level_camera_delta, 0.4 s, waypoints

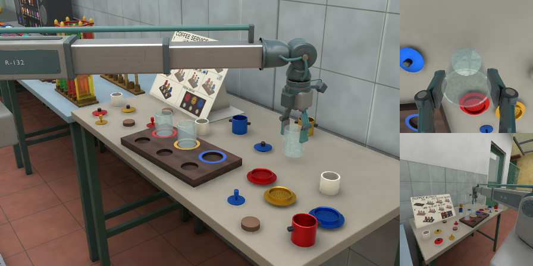R 254 495 1097, 0 100 0, 59 0 -81, 56. Base. Camera 585, -1 41 91, 100 2 0

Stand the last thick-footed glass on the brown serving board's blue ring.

R319479497500500500490
